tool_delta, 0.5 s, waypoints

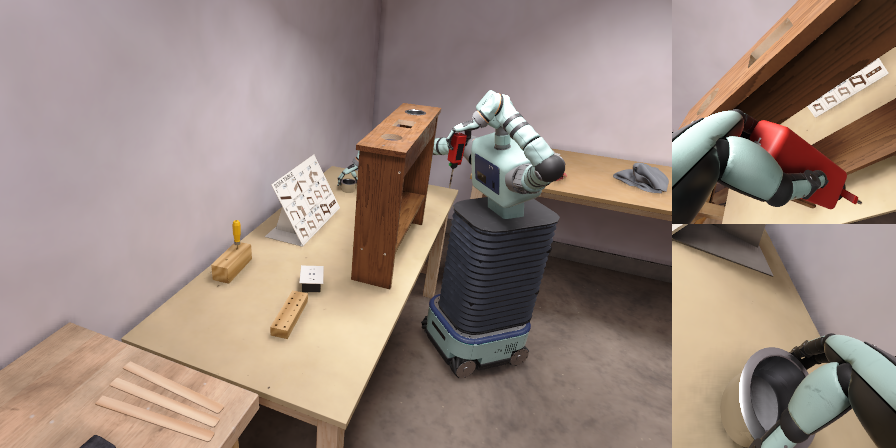R 105 1028 2378, 0 100 0, -99 0 -16, 81, tips 13 -17 100, 17 93 102, 3 76 105. L 471 559 1672, -6 100 6, 99 7 -8, 32, tips 30 -16 104, 15 -63 105, 3 -58 104. Base. Camera 1787, 2 47 88, 100 -4 0

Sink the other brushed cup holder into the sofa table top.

R500500500500500500484t500519505i500486503m500492499 L500500499500500500485t497475493i501514497m500507497 B500500500
